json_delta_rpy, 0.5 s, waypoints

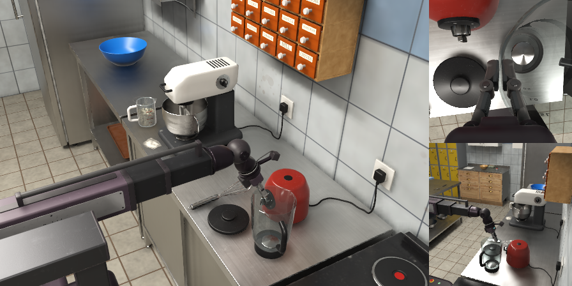R 40 -762 185, -10 -44 -89, -99 6 9, 3. Camera -845 -122 1074, 74 -39 -54, -47 -88 0

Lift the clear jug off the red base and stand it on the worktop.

{"arm": {"position": {"x": 0.0, "y": 0.0, "z": -2.0}, "grip": 0.50}}
